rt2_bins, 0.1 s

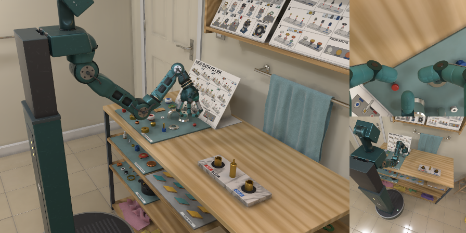R 569 -82 114, 0 -1 -100, -48 88 -1, 31, tips 0 -24 136, 20 12 137, -21 12 136. Base. Camera -353 -1487 899, 46 78 -42, 86 -51 1

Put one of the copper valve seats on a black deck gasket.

0 128 147 128 127 127 134 202 128 128 128 128 128 128 128 128 128 128 128 128
